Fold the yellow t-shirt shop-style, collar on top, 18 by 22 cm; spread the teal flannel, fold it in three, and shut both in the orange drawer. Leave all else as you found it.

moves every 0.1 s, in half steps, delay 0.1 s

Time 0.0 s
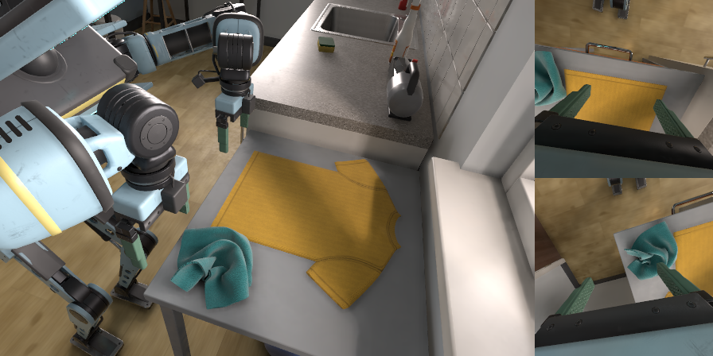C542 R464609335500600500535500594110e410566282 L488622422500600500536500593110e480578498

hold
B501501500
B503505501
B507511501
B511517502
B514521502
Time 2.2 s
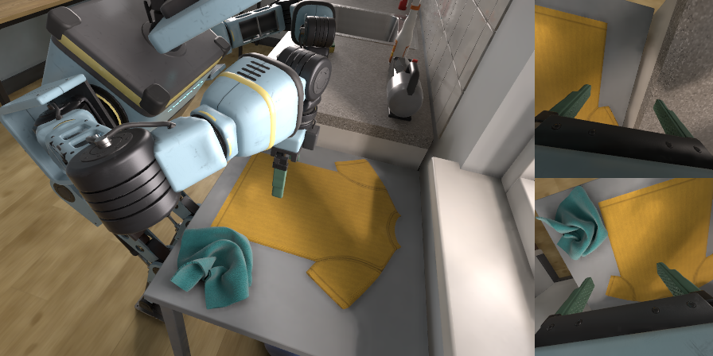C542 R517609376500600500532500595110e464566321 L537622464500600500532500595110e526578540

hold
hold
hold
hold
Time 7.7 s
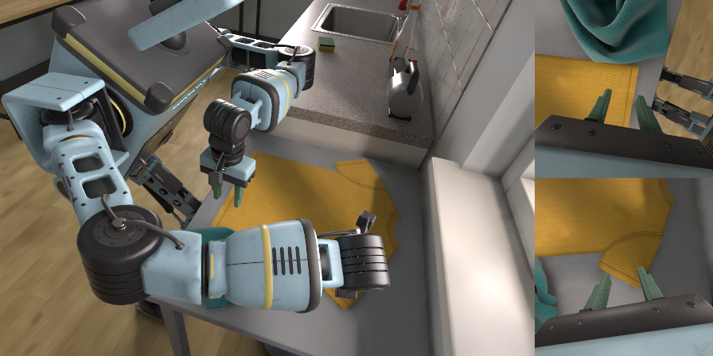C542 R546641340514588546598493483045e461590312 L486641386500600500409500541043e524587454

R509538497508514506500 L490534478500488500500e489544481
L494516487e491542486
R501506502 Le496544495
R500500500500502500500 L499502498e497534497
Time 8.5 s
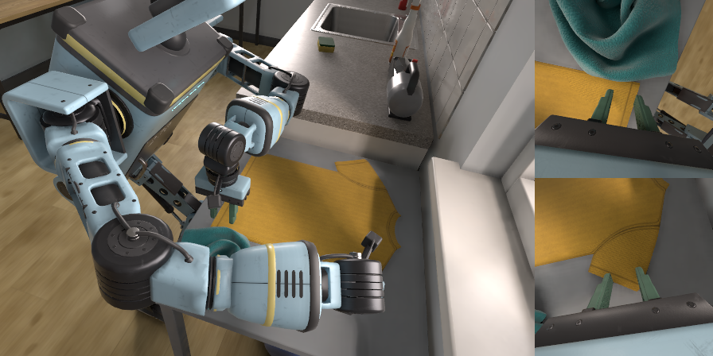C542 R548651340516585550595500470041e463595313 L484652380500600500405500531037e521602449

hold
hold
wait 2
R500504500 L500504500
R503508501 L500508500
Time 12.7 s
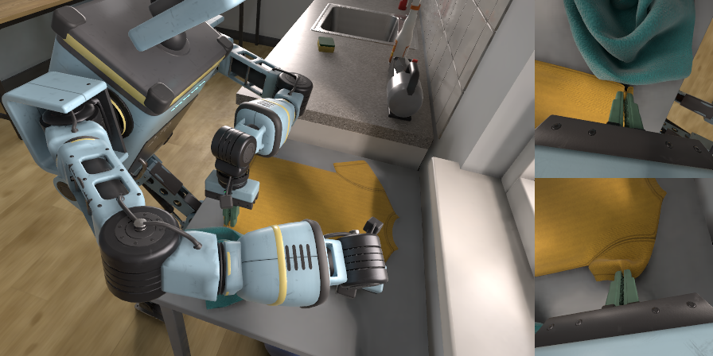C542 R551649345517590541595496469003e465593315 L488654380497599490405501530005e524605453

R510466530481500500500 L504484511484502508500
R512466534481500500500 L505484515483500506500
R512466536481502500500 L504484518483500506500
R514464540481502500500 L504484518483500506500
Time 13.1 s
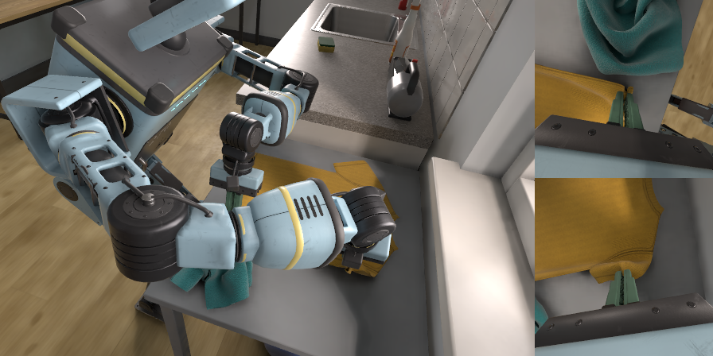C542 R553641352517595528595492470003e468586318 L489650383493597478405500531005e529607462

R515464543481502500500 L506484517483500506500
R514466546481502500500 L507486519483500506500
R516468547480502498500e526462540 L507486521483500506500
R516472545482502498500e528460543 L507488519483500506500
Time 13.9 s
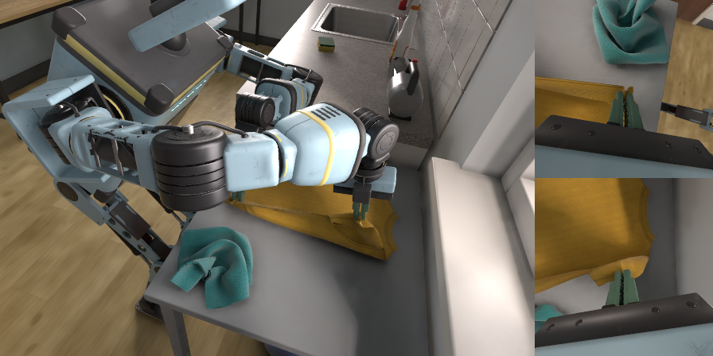C542 R559630371518598500594482469003e480572334 L492645391485587454405500530005e535614482

R512506534483502500500 L505502513485500505500
R507506521489502499500 L503502509
hold
R503498501502500499500 L502498506498500501500 B500500500
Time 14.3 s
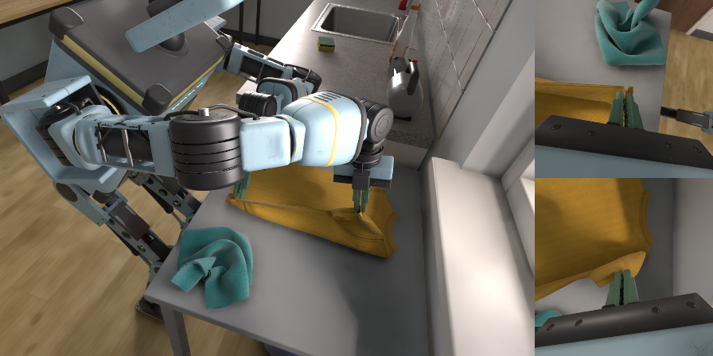C542 R560630376518598490593479469003e485569343 L492644392484583447405501531005e536616489

hold
hold
hold
hold
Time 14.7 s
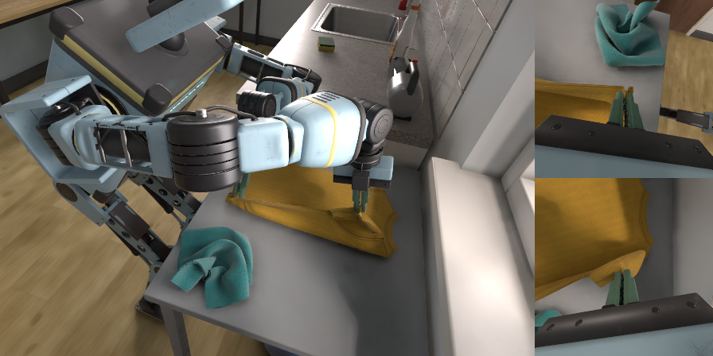C542 R560630375519598491593479469003e484570342 L492643392484583446405502531005e536616488

L503500503500500500500e503490501
Le504482501
Le508474504
hold
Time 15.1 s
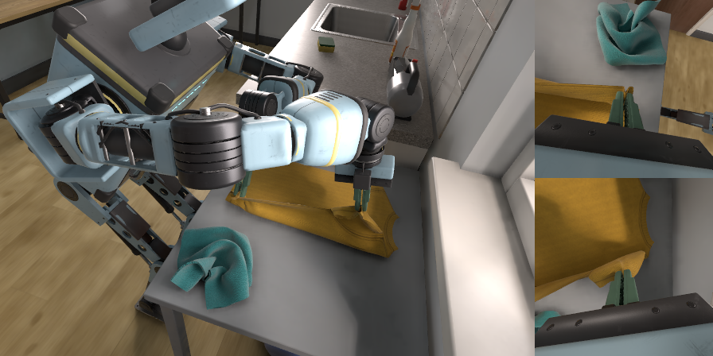C542 R561630376518598491593480470003e484569342 L493643392484583446405502531005e537614489

hold
hold
hold
hold
hold
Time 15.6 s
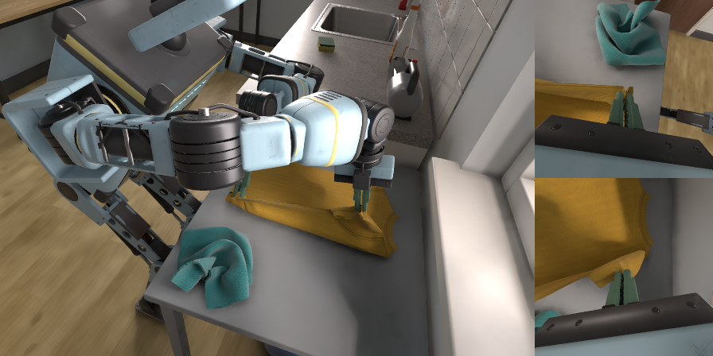C542 R561630376519598491593480469003e484569342 L492643392484583446405502531005e537613489

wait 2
Le502486499
Le507458502
Le510436503
Le507428502
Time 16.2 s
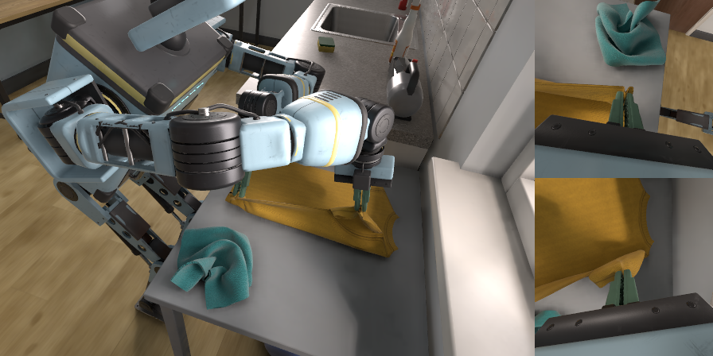C542 R561630376519598491593480469003e484569342 L492643392484583446405502531005e538609489

Le505426502
L500498500e503428501
Le496426495
Re500500500 Le492426494
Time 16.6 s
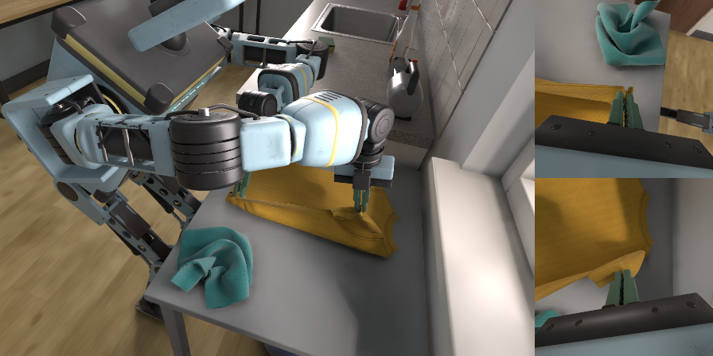C542 R561630376519598491593480469003e484570342 L492643392485583446405502531005e539593489

Le489428493
Le489442493
hold
L500500500
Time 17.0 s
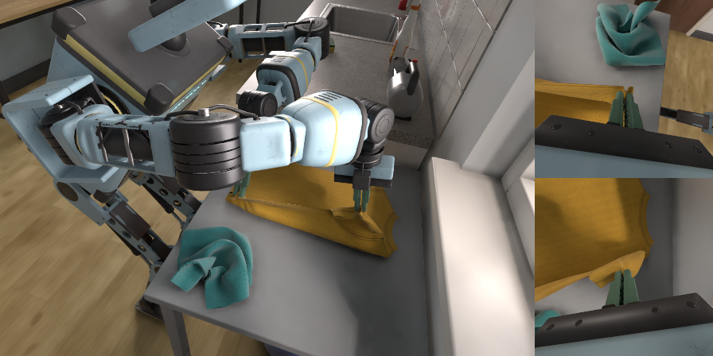C542 R561630376519598491593480469003e484569342 L492643392485583446405502531005e537579488

hold
hold
hold
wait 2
Re504522492
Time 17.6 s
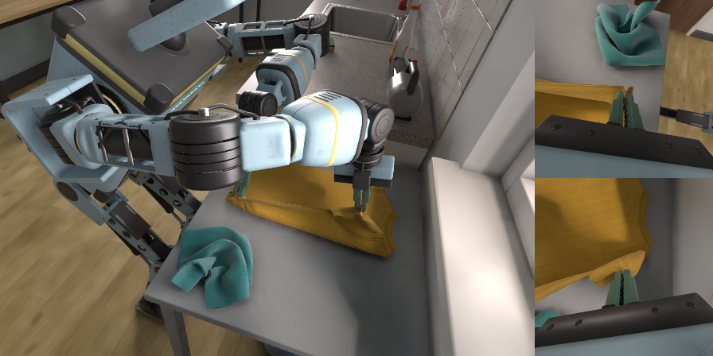C542 R560630376519598491593480469003e484569342 L492643392484583447405502531005e537578487

Re507536489
R499504498501500502500e505536490
R500502500e506534494
R502504506496500499500e509528501 L501504504498500501500
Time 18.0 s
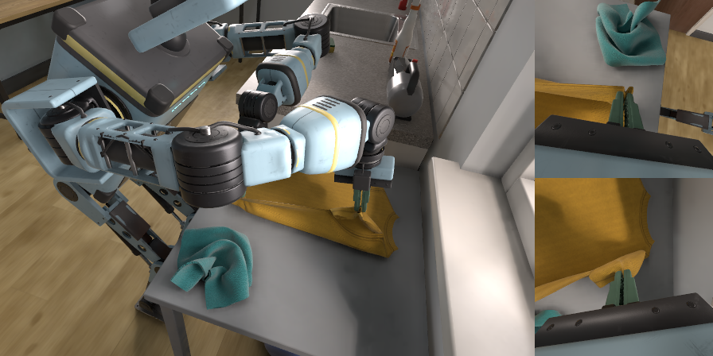C542 R561630375518598491593480469003e485575340 L492643392484583447405502531005e537578487

R507512521487502500500e520516527 L503514514495500504500
R512520536481502500500 L505520521492500507500
R514528540479504501500 L505518520488500508500
R512526536480504498500 L505512513486500507500
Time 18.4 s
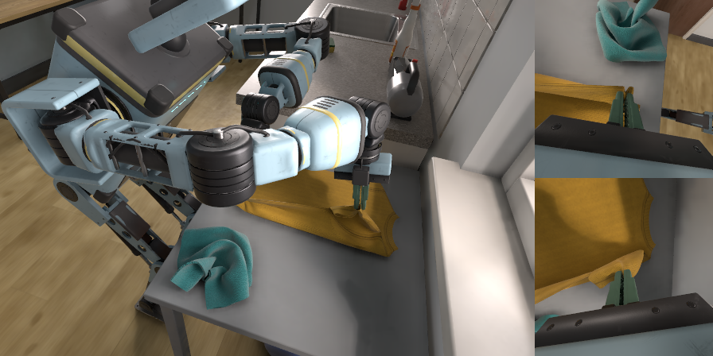C542 R562633380518597482593478470003e489579345 L493646395482580443405500531005e538581492

R509530533482504498500 L502512512485500505500e507528538
R510530530482504498500 L504510511485500505500e504526537
R510528530481504500500 L505508513483500506500e504532541
R511528532483504500500 L503510514485500505500
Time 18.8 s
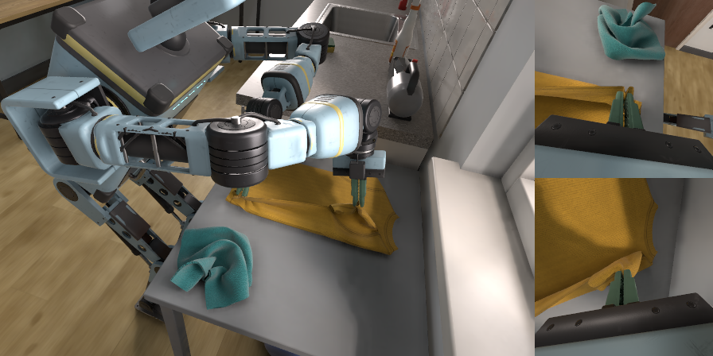C542 R564640387518593468592473471003e494581356 L494648397479572434405500531005e539588500

R511526532485504499500 L503508514487500505500
R510524530489504498500 L502506512491500503500
R509526533 L504506511
R510526530 L504508511
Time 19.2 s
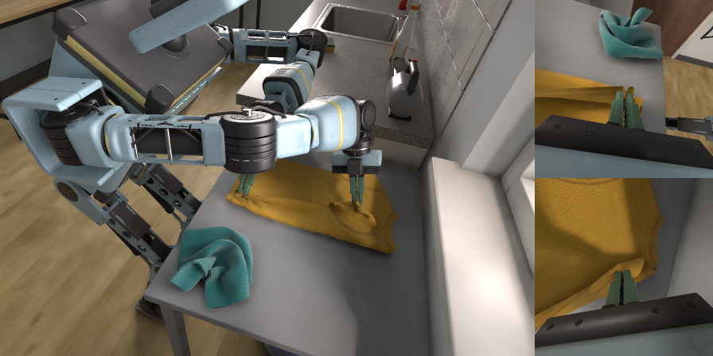C542 R567645394517589459591469471003e497585369 L495650400477566428405500531005e540595507

R510526530 L503506509
R509524526 L503506509
R505514515
hold
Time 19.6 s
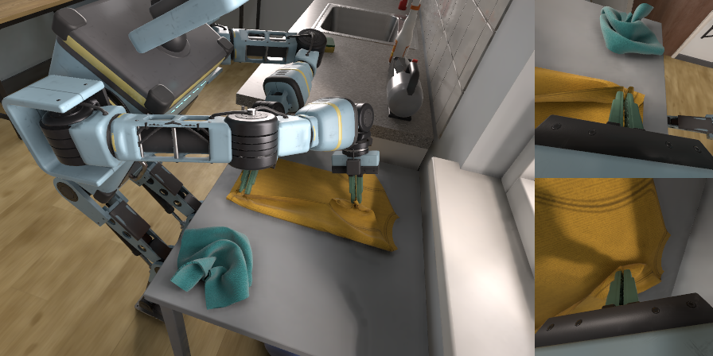C542 R568650400517589459591469471003e499589376 L495651402477566428405500531005e539596510

R500500500500500500500
hold
hold
hold
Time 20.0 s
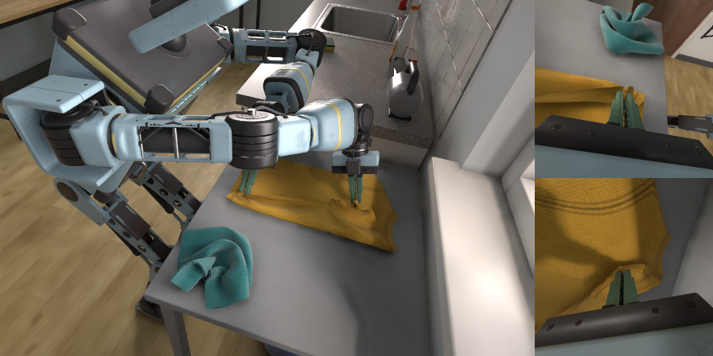C542 R569651400517589459591469471003e499589377 L496651402477566428405500531005e539596510

R498500494 L498500494
R497500491 L497500491
R497500486 L495500487
R495500487 L495500485
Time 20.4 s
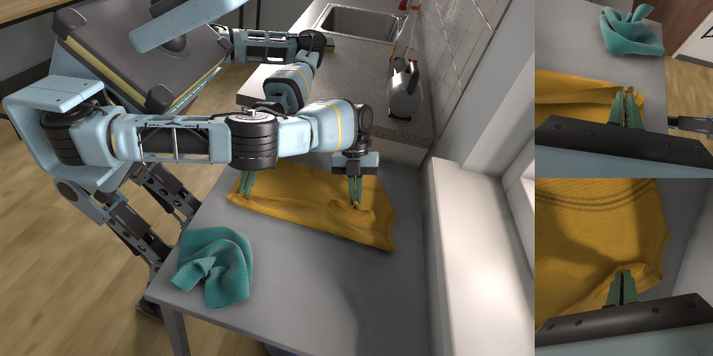C542 R568651399517589459591469471003e499589376 L495651401477566428405500531005e540596509

R495500487 L494502483
R495500487 L495502485e500502483
R497500486 L495502487e500498483
R499500490 L496500489
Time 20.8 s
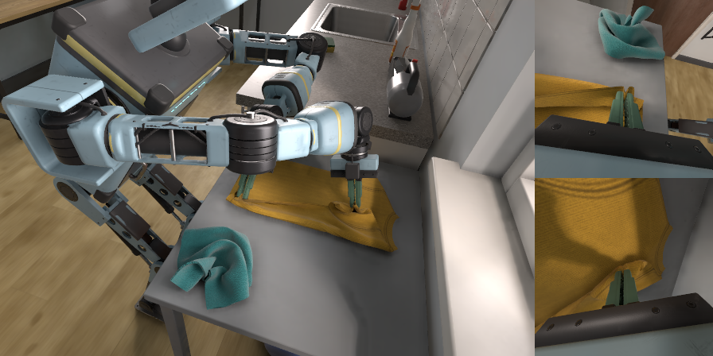C542 R567650396517589459591469471003e498588372 L494651398477566428405500531005e540597506

R498500494 L497502492
R499498498
hold
hold
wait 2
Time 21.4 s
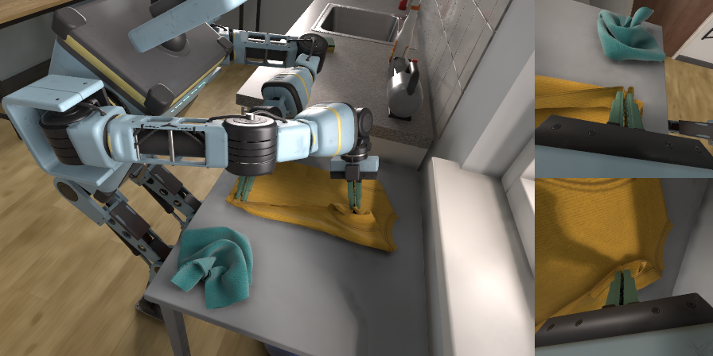C542 R567650395517589459591469471003e498588371 L494651397477566428405500531005e540597503

R503500509 L502500506
R507500519 L504500511
R508500523 L503500516
R507500521500500500512 L503500514500500500510
R505500515 L499500509
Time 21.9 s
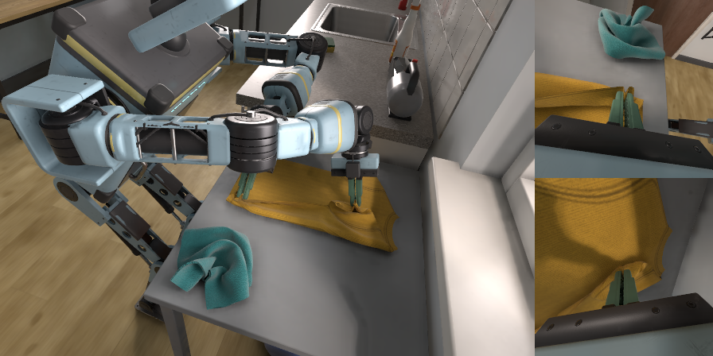C542 R568650398517589459591470471003e498589374 L494651399477566428405500531005e540597506

R503500509500500500517 L496500506500500500521
R501502504 L494500506
R502504506500500500516 L493500509500500500516
R504506511506500498500 L494500515506500498500
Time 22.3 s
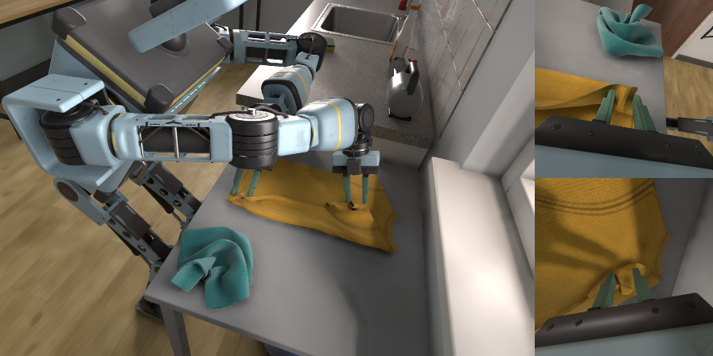C542 R569651400517590459591470471031e499589377 L494651400477566428405500531030e540597507

R507506519511500496500 L497502522511500496500
R509502525517500494500 L502502529517500494500e499456498
R509498533521500493500 L505500534521500493500
R511488537523500492500 L508490535523500492500
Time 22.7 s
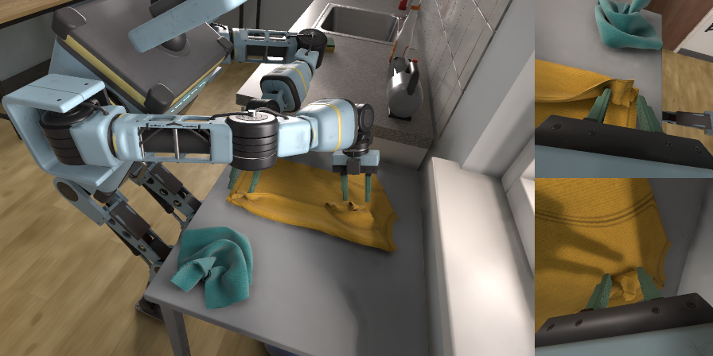C542 R570652404519592465590470468045e499590377 L493652405479571433405500531045e540593508

R509478533521498493500 L511484537525500493500
R497460510518496498500 L516476541527500493500
R481448488516494503497 L520470544525502491500
R472444474512492504500 L522468545523502492500e483438519
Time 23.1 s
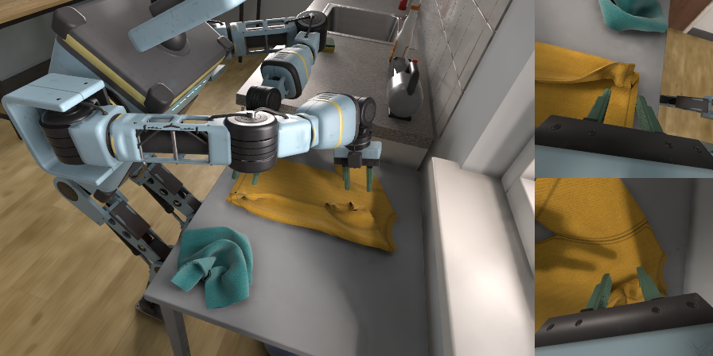C542 R571647410523595480589471465045e498588373 L496649413483583447405500530045e538580508

R468448475512490504500 L526468544525500491497e485448518
R466454476513490506500 L530470545525500491497e485460518
R464460475511492507500 L532472544523500494500e486466520
R459464474507496508500 L534474543523500494500
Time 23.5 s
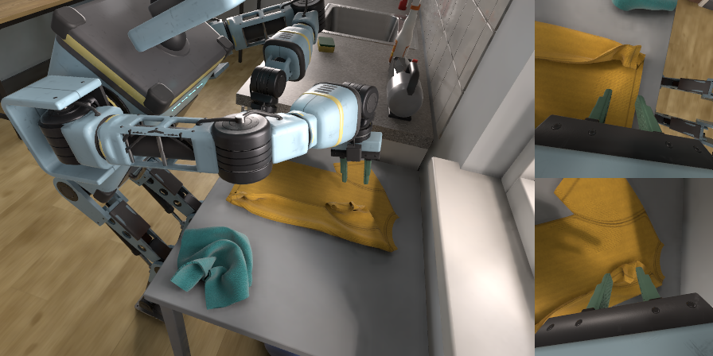C542 R564635405521597490592477469042e495582359 L501642423488592463405500531042e535569513

R455466473506498511497 L534474543523500492500
R450472473504500511500 L536476543521500493500
R448472472504500511500 L542476541517500494500
R444472473504500511500 L547476539515500495500
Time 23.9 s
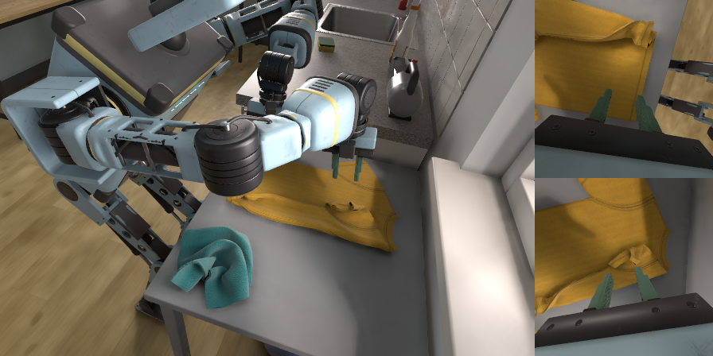C542 R555628399515599495594484470039e490578349 L508636432493597478405500531042e532564517

R442474474504500511500 L554478539517500494500
R440478474504500511500 L557480535517500494500e498504518
R436480474505500513500 L562480533517500494500e501512515
R434486474503500514500 L564482533517500494500e500506511
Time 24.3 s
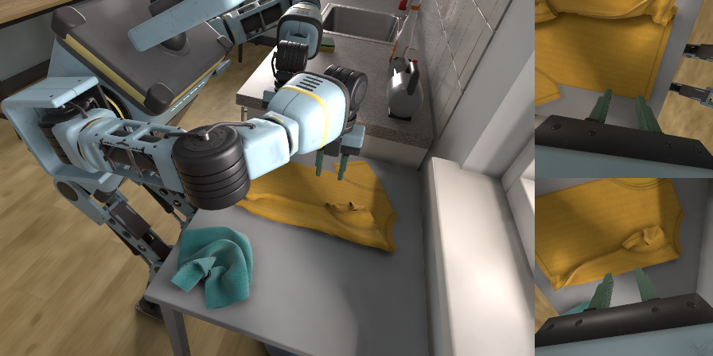C542 R544623394508600498595492470039e485576339 L518632440496599488405500531042e531563522

R436490475502500512500 L562484531515500495500e496496508
R459492485 L541488520509500497500
hold
R500500500
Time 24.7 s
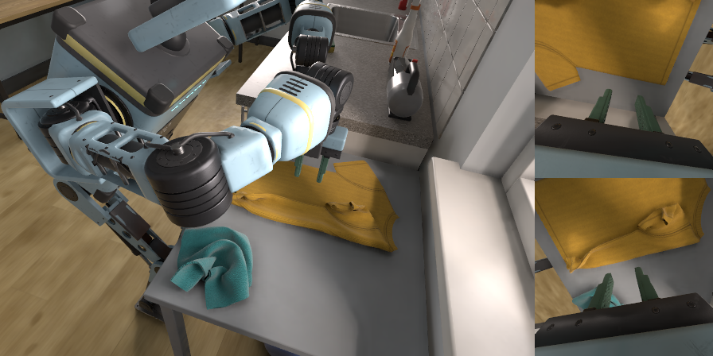C542 R530620388500600500595500470039e479575332 L531628446500600499405500531042e530564524

hold
hold
L500500500
R489502498 L507500489
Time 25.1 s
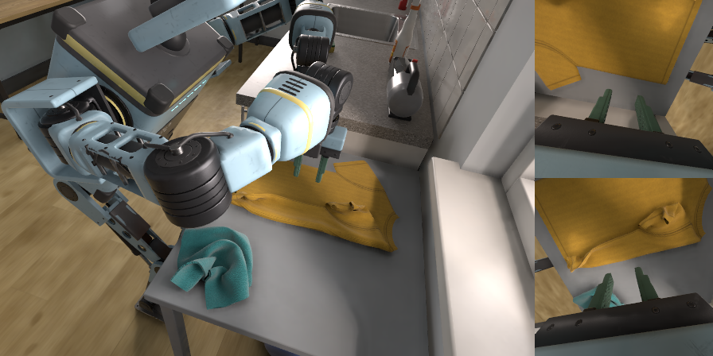C542 R530620388500600500595500470039e479575332 L531628446500600500405500531042e530564524

R473506495 L519500468
R459510491 L527502448
R452514491 L532502438
R451516492503500501497e473502471 L532502434500500500497
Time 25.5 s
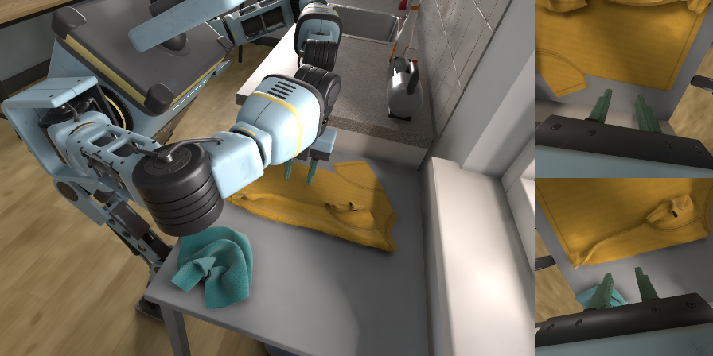C542 R524621386500600499595500470039e476576328 L536628439500600500405500531042e532564518

R449518492 L533502431
R447520493 L535502429
R449524492 L534504427
R450528496500500500497 L534506427
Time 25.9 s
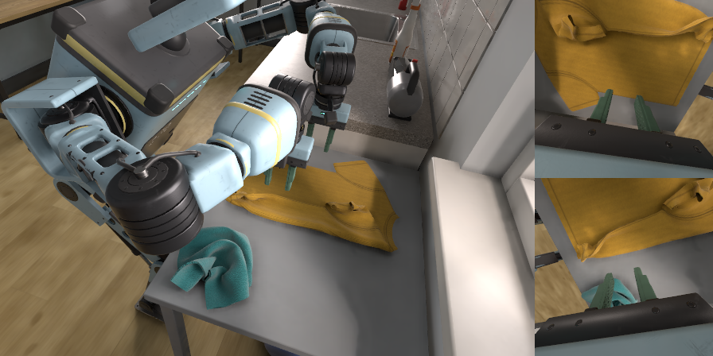C542 R513626385500600500595500470036e470577322 L543628424499600500405499531039e534566503

R451530498 L532506427
R454532501 L529508426499500498497e491510420
R456534502 L529510426
R460534506500500500496 L529516424
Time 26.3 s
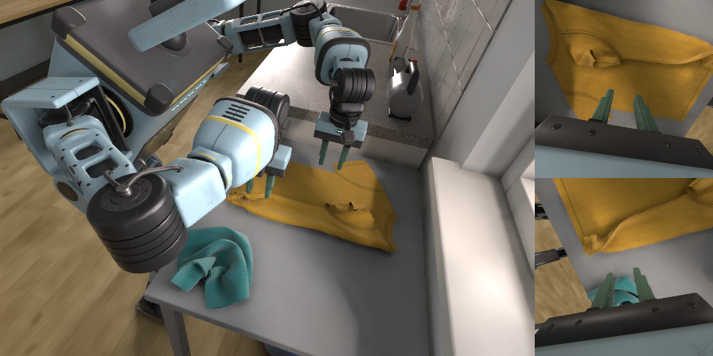C542 R503632384500600500595500470033e466580317 L550630408499600500405499531036e534569486

R465536510 L526528421
R468538511499500503497 L522540424
R470540510e504514499 L519550434
R474542511500500500500e502514499 L517554452e487528458
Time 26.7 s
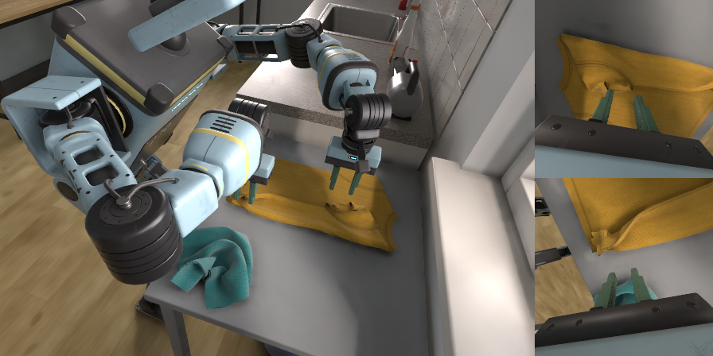C542 R495640386499600500595501470026e465584316 L555636392499600500405499531036e530576467

R478542510 L511556471
R481540511500500500496 L509556482e491542474
R482540510 L503562490
R490530514 L505546502
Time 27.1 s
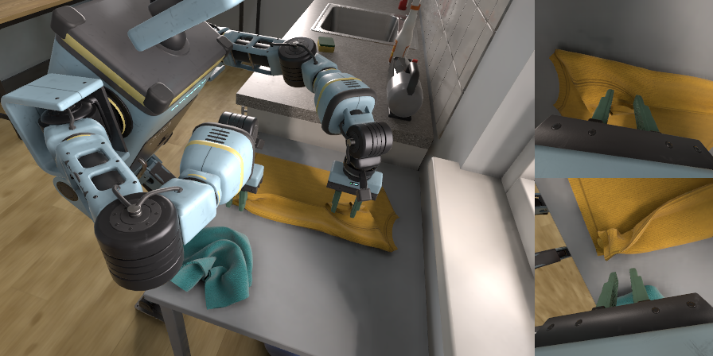C542 R490649388499600500595500470022e466588316 L557649386499600500405500531036e526584457

R501516521 L508524516
R507508527 L509510526
R509504531e527494522 L510506530
R509504531 L510502530
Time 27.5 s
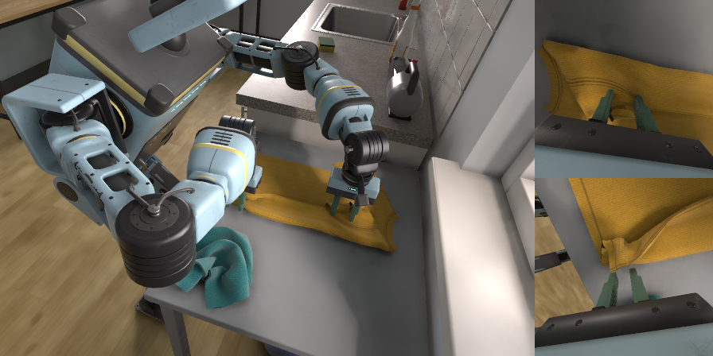C542 R490652393499600500595500470022e470591319 L558654390500600500405500531036e528588460

R508502529 L509500531500500500497
R508502529 L508502529
R509500531 L510500528
R507502532 L510500528
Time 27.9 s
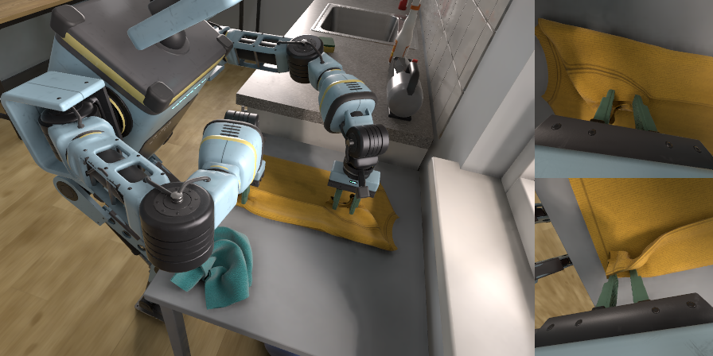C542 R492653399499600500595501470022e475590324 L560654395500600500405500531033e532586466

R506502530 L510500530
R508502529 L508502529
R506504530 L508502529
R504504530 L510502530
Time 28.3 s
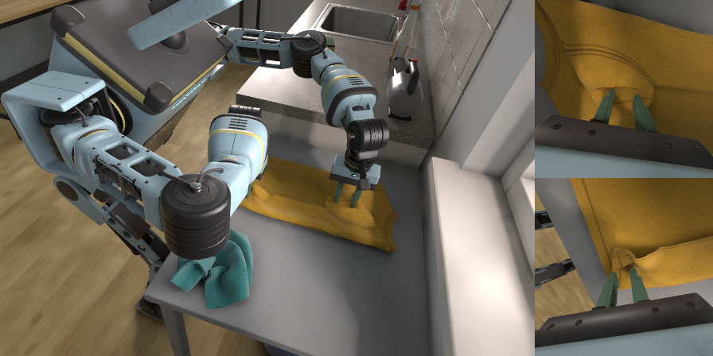C542 R493653406499600500595501470022e480591330 L562654402500600499405500531033e534585473

R504504530 L510504530
R504504530 L510504528
R506504530 L510502528
R506502530e519496529 L508500529
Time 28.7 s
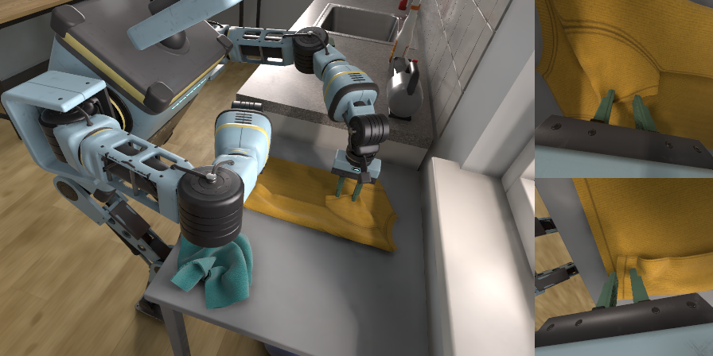C542 R494654412499600500595501470022e485592336 L565655409500600500405500531033e536584478

R506500530e517496526 L510500528
R507500532e517496530 L508502529
R509500531 L510500528
R510494535502500499503 L511494532
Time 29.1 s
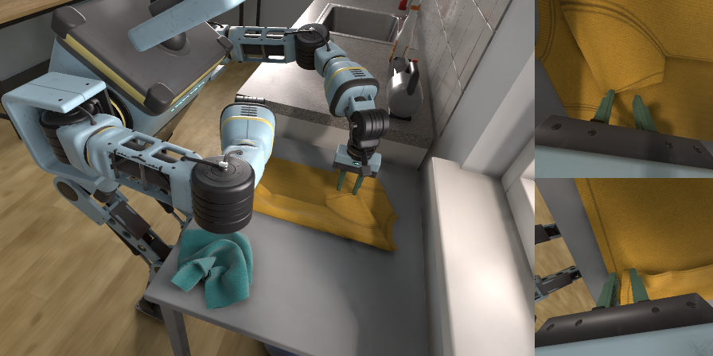C542 R495654418499600500595501470022e489591342 L566655414500600500405500531033e537584484

R510486541 L516486541
R514474546500500500500 L520472546
R515472548 L520470546
R515470548500500500503 L522472545
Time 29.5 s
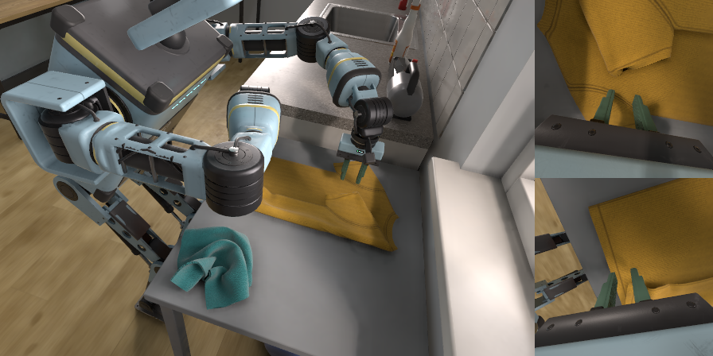C542 R498651428499600500595501470025e492590350 L570651423500600499405500531033e538582492

R514472546 L524472545
R514470546 L523472543
R515470548 L521470543
R511478537 L516476535
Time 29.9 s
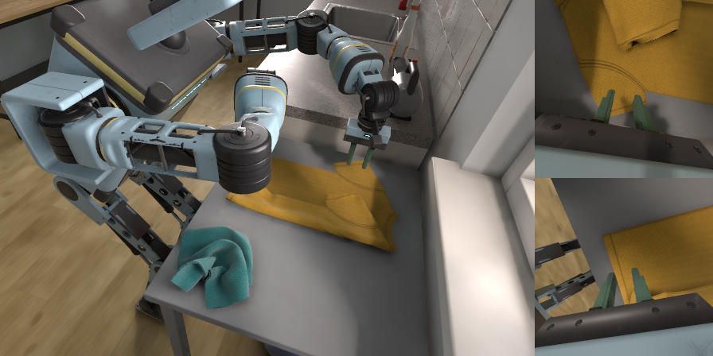C542 R501644438499600500595501470028e496587360 L575645433500600499405500531033e538579500

R506490517
R503498503500500500503 L501500504
hold
hold
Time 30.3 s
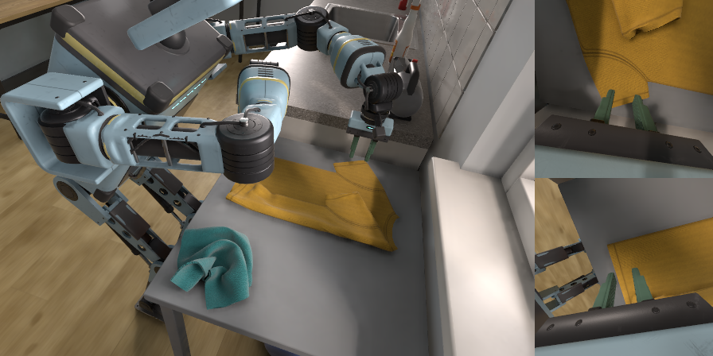C542 R502642442499600500595501470031e497585365 L576643436500600500405500531033e538578503

L500500500
hold
R499500498
hold
hold
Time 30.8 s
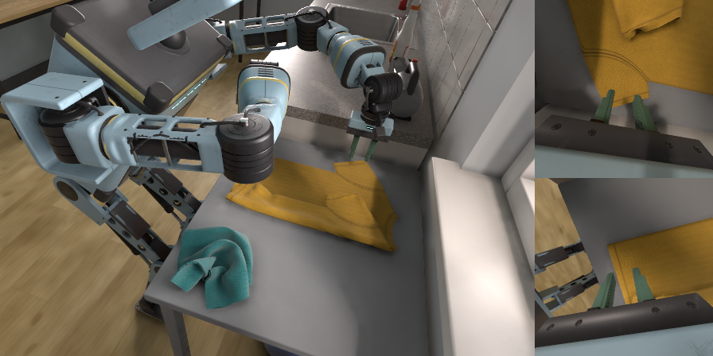C542 R502642442499600500595501470031e497585365 L577643436500600500405500531033e538578503

R499500504500492500500 L503500501501508497500
R500502506500482500500 L505500502501518496500
R500504506500476500500 L508500504502524493500
R500504506500474500500 L508502504502524493500
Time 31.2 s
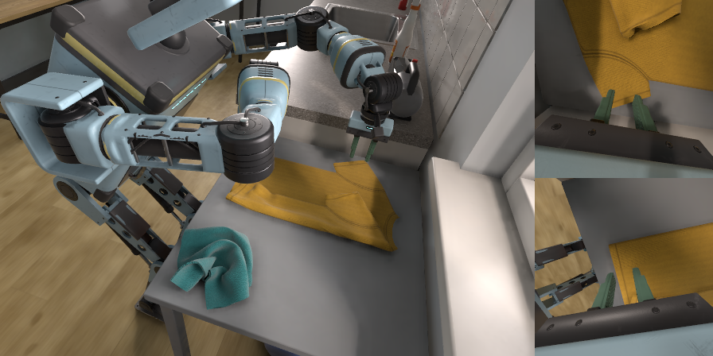C542 R502642442499600500597501476031e497586365 L577643436502600500407502537033e538578503

R500504506500474500500 L508502504502526493500
R500504506500472500500 L510502503501528491500
R501504508500470500500 L510502503501530491500
R499504509502470499500 L508502504501532491500e499496509
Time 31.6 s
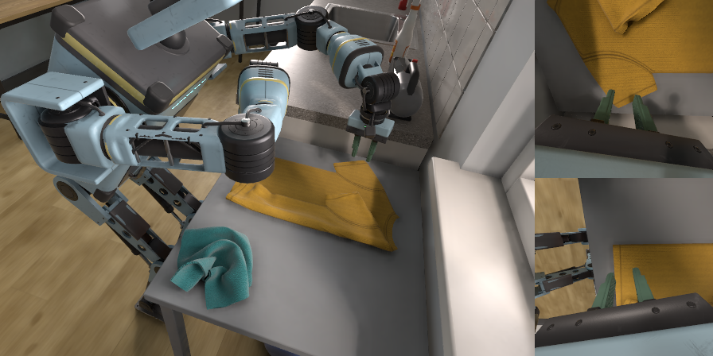C542 R502643444499600500600501495031e497587367 L579643437507600500416506554033e538578505

R499506509502468499500e501502504 L508504506501532491500
R498506507500466500500 L508504506501532491500
R498506507500466500500 L510502505501532491500
R498508507500466500500 L508504504501534491500
